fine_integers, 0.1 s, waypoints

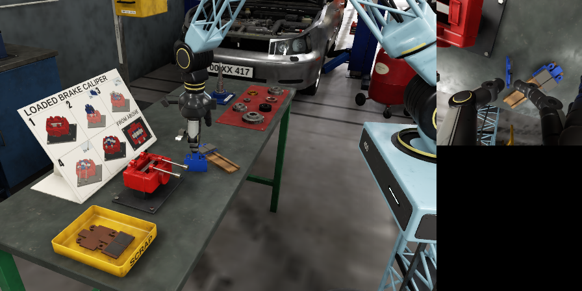R 637 -214 104, 0 0 -100, 4 -100 0, 16, tips 0 -21 176, 30 124 157, 0 18 178, -30 125 157. Base. Camera 468 720 620, 9 -87 -48, -99 -11 2
63694,-21448,10396,31391,681,-20,1575,0,-2064,17592,3034,12431,15714,0,1841,17820,-3034,12467,15689,0,0,0

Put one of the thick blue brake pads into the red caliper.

63754,-21352,8028,31405,789,-27,1527,0,-2103,17606,3034,12443,15701,0,1842,17842,-3034,12513,15667,-14,0,0
